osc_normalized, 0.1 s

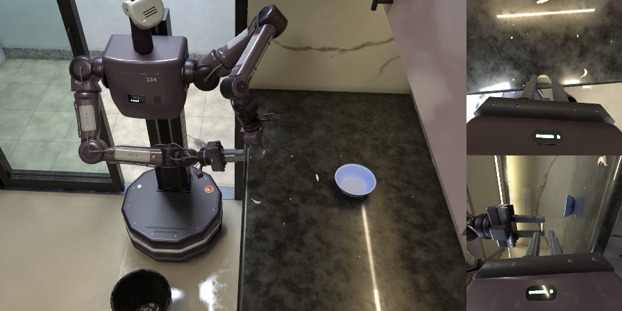R 300 367 941, 11 97 24, 14 22 -97, 18. L 302 435 968, 3 27 -96, 99 -17 -1, 30. Camera 1419 399 2140, -68 -4 -73, -6 100 0

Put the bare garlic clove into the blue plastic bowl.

[0.066, -0.021, -0.021, -0.089, -0.177, -0.014, 0.46, 0.028, 0.146, 0.022, 0.001, -0.014, -0.027, 0.50]
